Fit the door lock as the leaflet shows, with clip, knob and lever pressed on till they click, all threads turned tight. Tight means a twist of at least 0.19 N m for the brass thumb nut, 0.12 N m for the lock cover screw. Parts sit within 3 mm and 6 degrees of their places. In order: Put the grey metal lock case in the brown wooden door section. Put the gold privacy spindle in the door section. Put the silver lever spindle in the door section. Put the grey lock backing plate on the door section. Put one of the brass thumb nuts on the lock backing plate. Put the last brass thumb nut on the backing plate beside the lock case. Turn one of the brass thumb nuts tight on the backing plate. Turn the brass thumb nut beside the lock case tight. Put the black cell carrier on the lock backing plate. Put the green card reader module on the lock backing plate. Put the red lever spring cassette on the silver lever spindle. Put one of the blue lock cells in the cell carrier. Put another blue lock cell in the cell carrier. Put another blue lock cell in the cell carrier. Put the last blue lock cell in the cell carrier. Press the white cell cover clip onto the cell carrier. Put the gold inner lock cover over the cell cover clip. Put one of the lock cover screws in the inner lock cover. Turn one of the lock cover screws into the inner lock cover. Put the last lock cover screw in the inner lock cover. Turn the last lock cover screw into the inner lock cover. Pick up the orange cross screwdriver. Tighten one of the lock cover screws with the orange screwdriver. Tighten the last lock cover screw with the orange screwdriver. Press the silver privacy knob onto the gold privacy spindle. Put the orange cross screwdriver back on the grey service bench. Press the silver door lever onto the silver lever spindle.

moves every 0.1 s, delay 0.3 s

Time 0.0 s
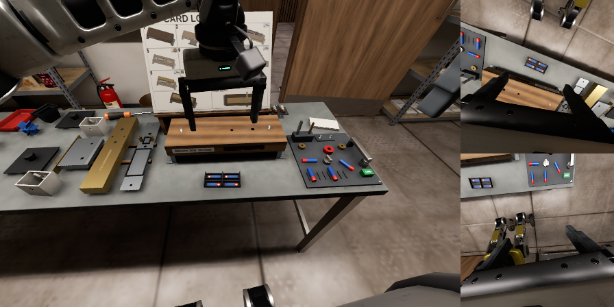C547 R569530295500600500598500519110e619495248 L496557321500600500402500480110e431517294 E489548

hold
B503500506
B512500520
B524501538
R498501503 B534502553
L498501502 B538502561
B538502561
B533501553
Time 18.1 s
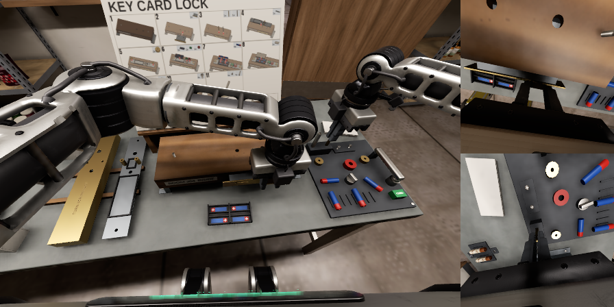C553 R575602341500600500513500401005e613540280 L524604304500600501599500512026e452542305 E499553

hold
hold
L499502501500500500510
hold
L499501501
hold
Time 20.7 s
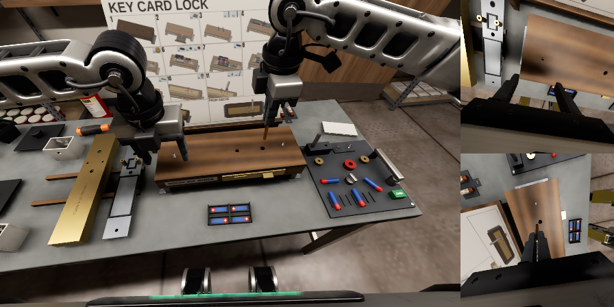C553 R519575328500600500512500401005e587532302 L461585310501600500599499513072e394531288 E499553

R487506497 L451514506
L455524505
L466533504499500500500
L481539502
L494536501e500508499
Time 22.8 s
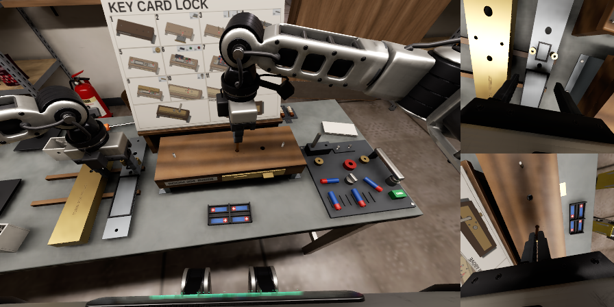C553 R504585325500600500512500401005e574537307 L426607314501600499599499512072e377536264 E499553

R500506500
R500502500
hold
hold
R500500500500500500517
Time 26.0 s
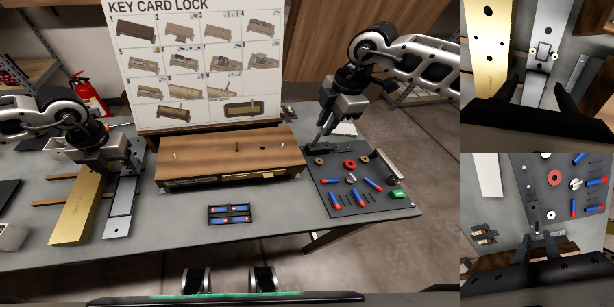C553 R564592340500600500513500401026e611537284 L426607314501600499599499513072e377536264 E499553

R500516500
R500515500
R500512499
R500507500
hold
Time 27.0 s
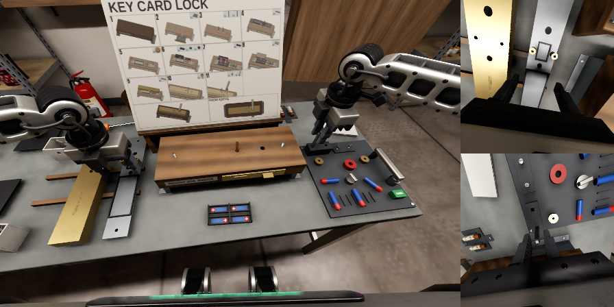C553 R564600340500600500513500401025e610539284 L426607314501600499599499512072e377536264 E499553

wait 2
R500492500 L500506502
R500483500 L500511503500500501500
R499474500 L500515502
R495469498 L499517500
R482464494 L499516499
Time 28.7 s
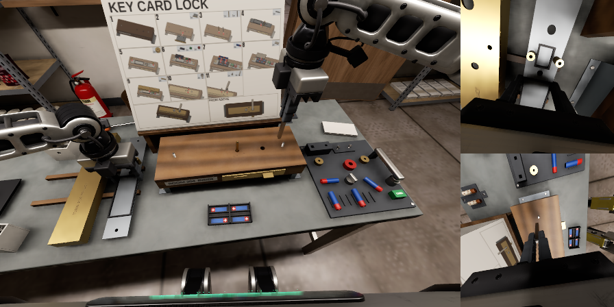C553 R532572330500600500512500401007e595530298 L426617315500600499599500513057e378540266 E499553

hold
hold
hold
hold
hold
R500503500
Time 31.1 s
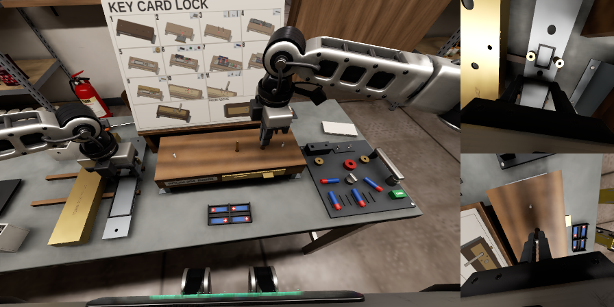C553 R521590327500600499512499401020e589539301 L426617314500600499599500512057e378540266 E499553

R500491500e500492501 L500491500
R503484500500498500500 L501481499
R516480500500487500500 L502468492
R531483501500475500500 L502456483
R543497502501466500500 L503452474
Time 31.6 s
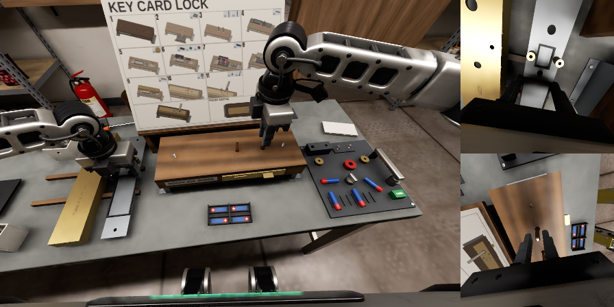C553 R522587327500600499513499401022e589537301 L426614314500600499599500512057e378539265 E499553

R550512502501460500500 L505453470
R553520502500457500500 L509453476500503500500
R553521502500457500516 L515453486500508500500
R551525503500459499500 L527461500499516500500
R547530502500461499500 L538472510499524500500e518490543
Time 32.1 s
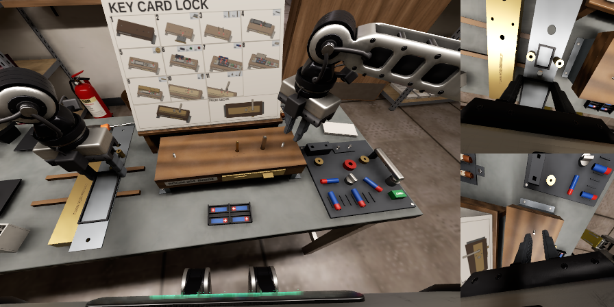C553 R541586328500600500563500422022e602535293 L428592303500600500599500512057e374533257 E499553

R538537502500468500500 L547485517500530500500e527490551
R528541501500477500500 L552494518500533500500
R515536501500487500500 L554499518500534500500
R505524501 L554500519501534499500
R500512500 L553503518501534499500
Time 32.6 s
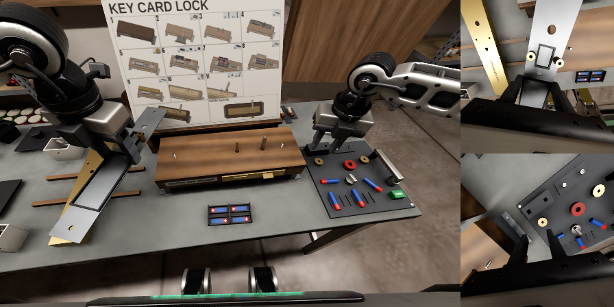C553 R564600329500600500597500474038e615538278 L443577305500600500598500479057e380528271 E499553

L553505518500533499500
R500500500 L553506519500533499500
L553506519500533499500
L552506518501533499500
L548506517501530499500
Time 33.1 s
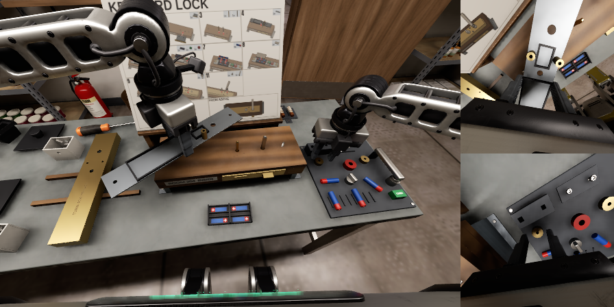C553 R568611329500600500599500485038e616541277 L475578315499600499561500421057e403528295 E499553

L535508512501521499500
L519509507500512499500
L507506504500505499500
hold
L500499500501500500500
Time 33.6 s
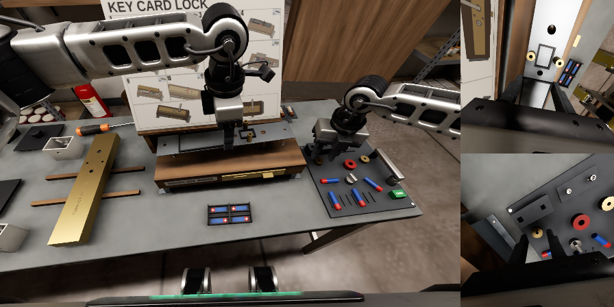C553 R568611329500600500599500485038e615541277 L498582323500600500515500401057e427530305 E499553

hold
L500499500500500500500
hold
L500501501
L499504501
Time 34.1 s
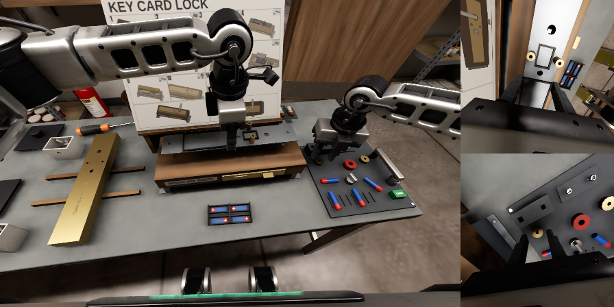C553 R568611329500600500599500485038e616541277 L499583324500600500513500401057e429531306 E499553

L499507501501500500500
L499508500
L500509500
L500510500
L500511500
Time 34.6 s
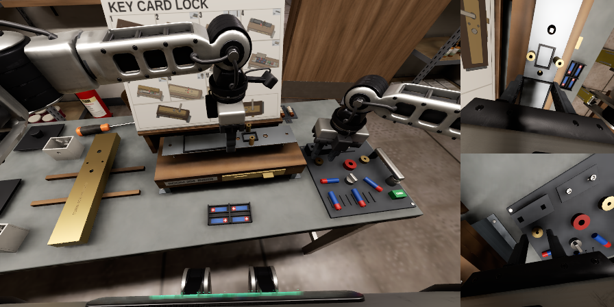C553 R568611329500600500599500485038e616541277 L499585324500600501512501401057e429532306 E499553

L500510500
L500505500
hold
hold
L500502500
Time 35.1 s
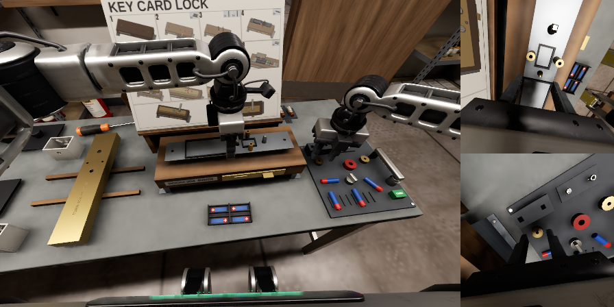C553 R568611329500600500599500485038e616541277 L499591324500600501513501401057e429535305 E499553

L500505500
L500507500499500500500
L500508500
L500508499
L500507500
L500504500
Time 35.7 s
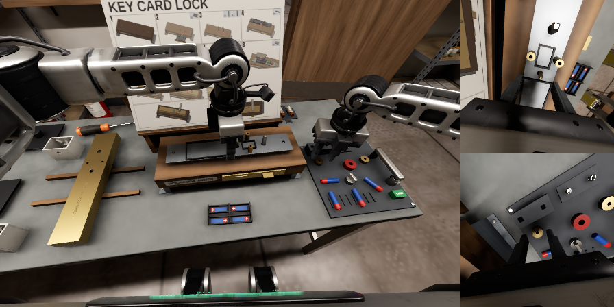C553 R568611329500600500599500485038e616541277 L499593324500600500512500401057e429536305 E499553

hold
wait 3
L500499499
L500500499500500500513
hold
hold
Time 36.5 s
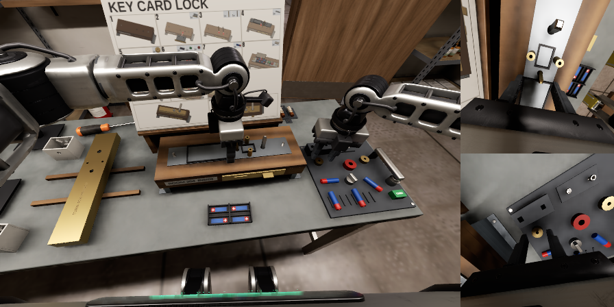C553 R568611329500600500599500485038e616541277 L499596324500600500512500401057e429537305 E499553

hold
R500501500 L500499500
R500506500 L500493500
R500511499 L499484500
R500513499 L496472500500497500500
R500512500 L489465499500492500500
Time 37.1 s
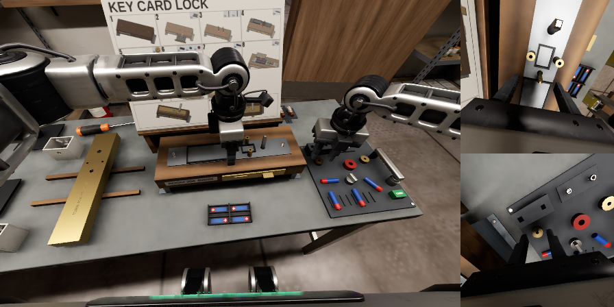C553 R568611329500600500599500485038e616541277 L499596324500600500512500401070e429537305 E499553

R500508500 L472476496500481500500
L456492493500470500500
L448499492500464500500e453498482
R500500500500500499462 L448500492500464500466e453496478
L449501492499464500500
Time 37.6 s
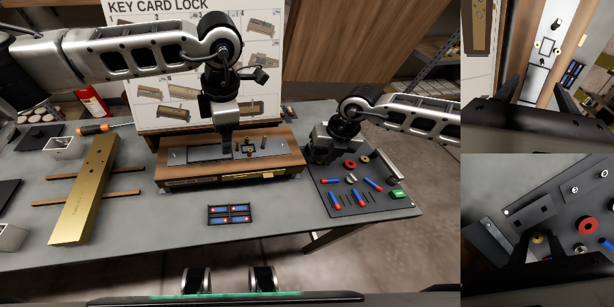C553 R568616329499600500599501485038e615544277 L493583323500600500526500403070e423531304 E499553

R500500500500500500500 L448501492499464500500
L448500492499464501500
L448500492500464501500
L448500492500464500500
L448501492500464500500
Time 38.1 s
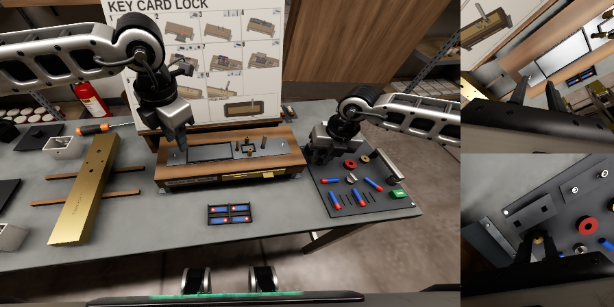C553 R568616329500600500599500485023e615543277 L468583319501600500576500435036e398530292 E499553

L449501492499464501500
L449500493499465501500
L448500493500465500500
L448500492500464500500
L451500492500466501500
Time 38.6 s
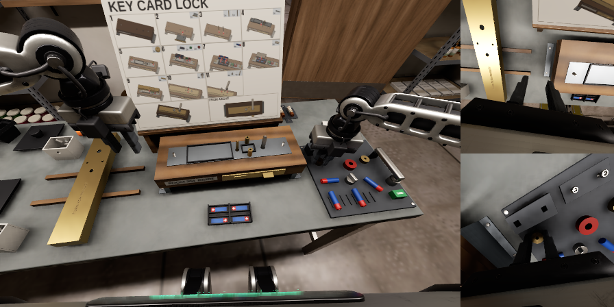C553 R568616329500600500599500485023e615544277 L438583315500600500600500503036e380531271 E499553

L455500493500469501500
L466500495500477500500
L478500497500485500500
L490500499500493500500
hold
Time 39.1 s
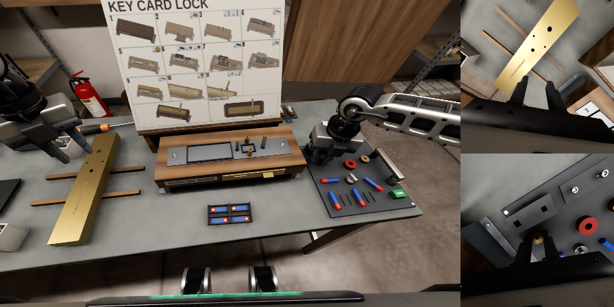C553 R568616329500600500599500485023e615544277 L411583311500600500578500562036e371530250 E499553

hold
hold
R500492500
R499481500e502490500
R494467500
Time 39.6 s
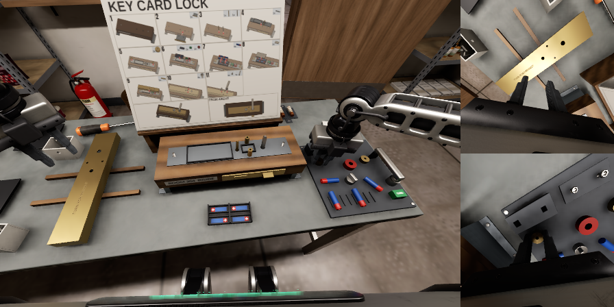C553 R568616329500600500599500485023e615544277 L405583310500600500569500572036e371530246 E499553

R487457499
R476455498
R465459497
R457466496
R453472495
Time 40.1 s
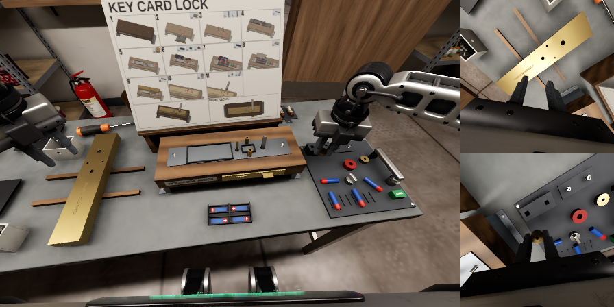C553 R564601329500600500599500485023e615539278 L405583310500600500569500572036e371530246 E499553

R451474496
R450476496
R449480496e465491528
R448486495e463490526
R447493495e459496524
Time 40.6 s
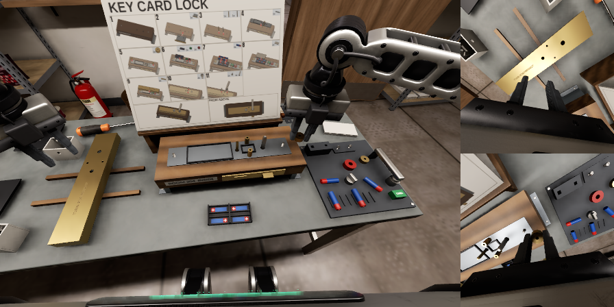C553 R540585327500600500599500485023e605535290 L405583310500600500569500572036e371530246 E499553

R445500495e455500522
R445505495
R445507495
R445507496
R445508496
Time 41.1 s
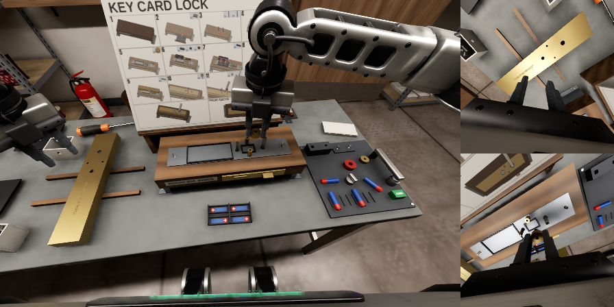C553 R512580324500600500599500485023e583532304 L405583310500600500569500572036e371529246 E499553

R446509495500499500500
R446509495
R447508496
R450508496
R464509497
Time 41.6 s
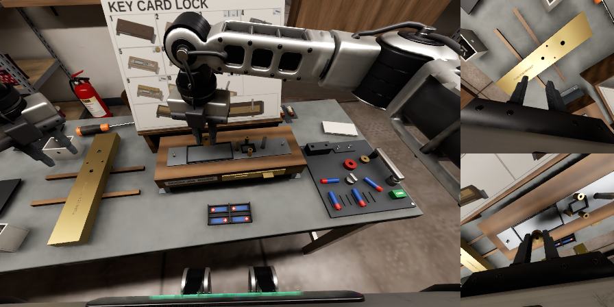C553 R482584321501600499599499486023e556533310 L405583310500600500569500572036e371530246 E499553

R480509499
R492506501
hold
hold
hold
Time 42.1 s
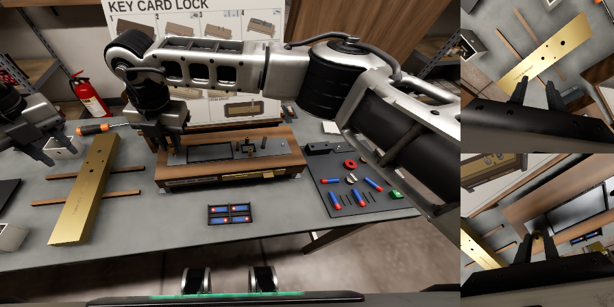C553 R463589320501600500599499486023e534534306 L405583310500600500569500572036e371530246 E499553

R501501499
R501502499
R501504499
R500505499
R500506500
R500506500
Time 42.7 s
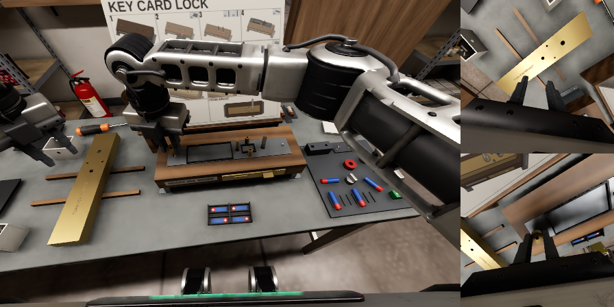C553 R463590320500600500599500486023e534535306 L405583310500600500569500572036e371530246 E499553

R500505500
R500504500
R500503500
hold
R500500500
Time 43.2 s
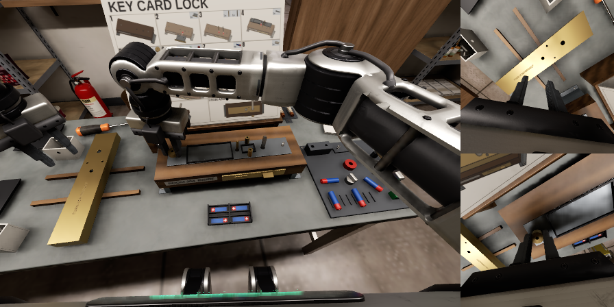C553 R463593319500600500599500486023e534537306 L405583310500600500569500572036e371530246 E499553

hold
R500500500500500500511
hold
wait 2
R500499500 L501500500500499500500
R500492500 L507501501500498500500
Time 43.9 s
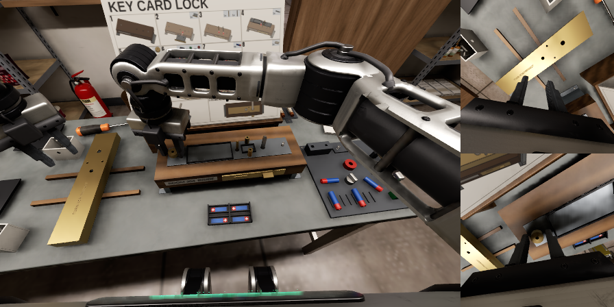C553 R463593319500600500599500486034e534537306 L405583310500600500569500572036e371530246 E499553

R503485500 L515501503500496500500
R518482502500504500500 L528502505500492500500e504499521
R535483503500508500500 L539503507500489501500e508499530
R547487504500511500500 L547503508500488501500
R551491505500512500504 L550503508500487500500
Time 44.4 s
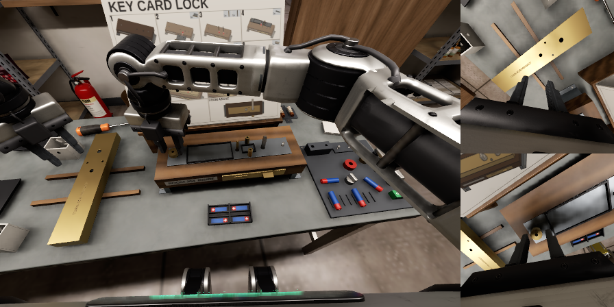C553 R464589319500600500599500486034e535535307 L410584311500600500566500575036e371530248 E499553

R553493505500512500500 L550503508500486499500
R554493504500512500500 L550503507500486499500
R553493504499512500500 L550503508500486500500
R553493504499512500500 L550503508500486500500
R553495505500512499500 L548503508500486500500e530502536
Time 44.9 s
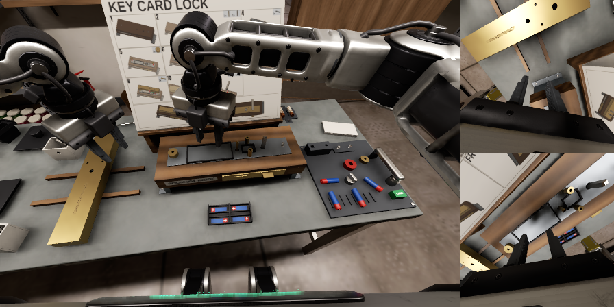C553 R490583322500600501594501466038e558533309 L435585315500600500546500589036e378531267 E499553

R553496504500512499500 L544503507500488499500e530500531
R553498504499512500500 L532504505500491499500
R553500504499512500500 L520504503500494500500
R552505504500512499500 L509502501
R552510504500512499500
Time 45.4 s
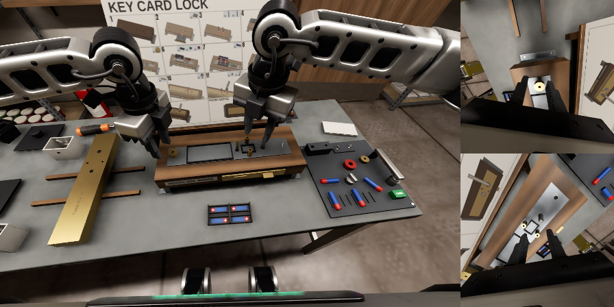C553 R518580324500600500584501446038e585532303 L460587319500600500524500597036e393532287 E499553

R551514505500512500500
R550516505500512500500
R550518504500512499500
R551518504500512499500
R551518505500511500500
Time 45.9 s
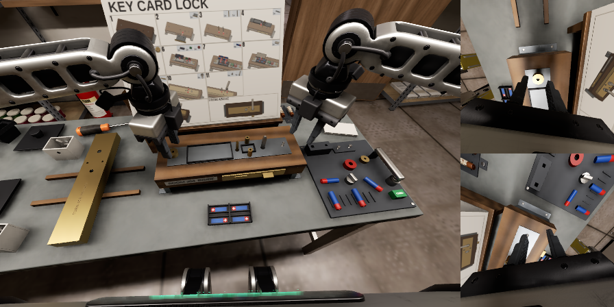C553 R546585326499600500570501428038e606533289 L463588319500600500520500598036e397533291 E499553

R550518504500511500500
R550518504500512500500
R550517504500512500500
R550517505500511500500
R550518505500511499500
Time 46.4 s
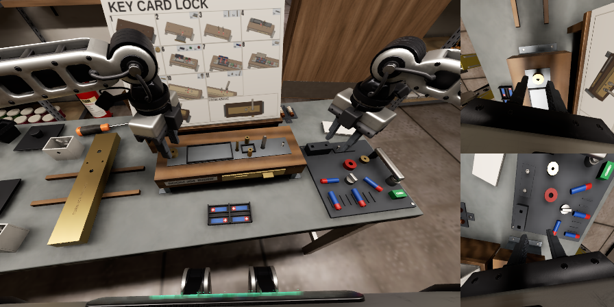C553 R571593328500600500554500416038e618536274 L463588319500600500520500598036e397533291 E499553

R547520504500511499500
R541521503500510500500
R525520502
R509518501
R500511500
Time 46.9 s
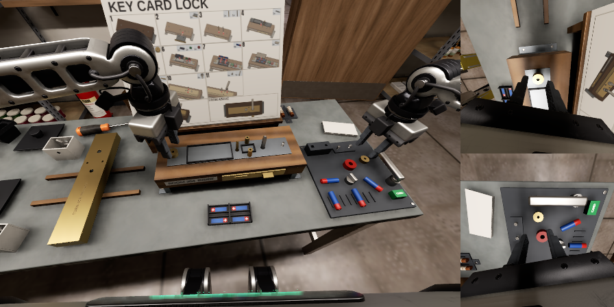C553 R599604331500600500534500406038e623536264 L463588319500600500520500598036e397533291 E499553

R500504500
hold
hold
R500505500500501500500 L500504501
R500511499500502499500 L500508502
R499514499 L500511502
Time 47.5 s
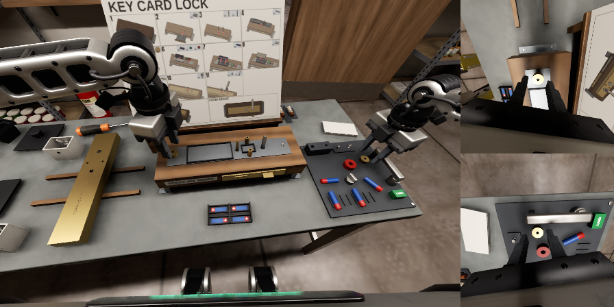C553 R604611331500600500531500405038e623538264 L463588319500600500520500598036e397533291 E499553

R499513499 L499511501
R500508500 L499510500
R500503500 L500508500
L500505500
hold
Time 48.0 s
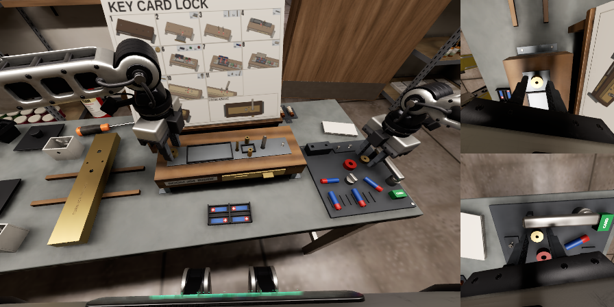C553 R604616331501600500529499404038e623540264 L463592320500600500520500598036e398535291 E499553

hold
R500500500500500500462 L500500500500500500464
hold
hold
hold
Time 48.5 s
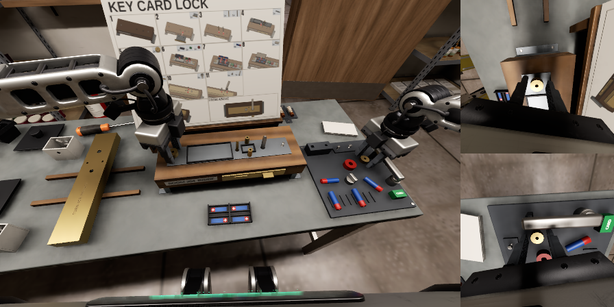C553 R604616331501600500529500404038e623540265 L463594320500600500520500598036e398536291 E499553

hold
hold
R500492500 L500500501500523500500
R499483500 L500500501500546499500
R496470500501497501500 L500500501500556499500
R491462500500492501500e503487497 L500500501500557500500e499495500
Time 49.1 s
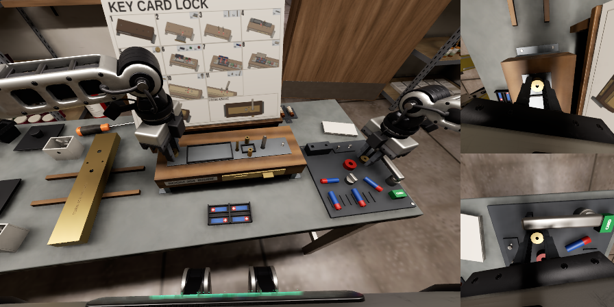C553 R604616331501600500529499404023e623540265 L463594320500600499524501597022e398536291 E499553

R475468499500478500500e499491505 L500500501501558500500
R458480499500465499500e495495513 L500500501500557500500
R449487499500459500500e492499518 L500500501500557500500
R449487499499457500500 L500500501500557499500
R449487499499457500500 L500500501500557499500
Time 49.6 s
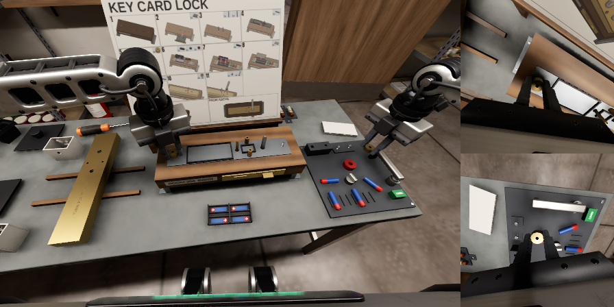C553 R599602331500600501544501410023e624536264 L463594320500600500592500540022e397535291 E499553

R449487498500458500500 L500499501500557499500
R450488498500458500500 L500499501500557499500
R450488499500458500500 L500499501500556499500e500496500
R449487499500457500500 L501499501500556499500
R449487499500458500500 L501499501500557499500
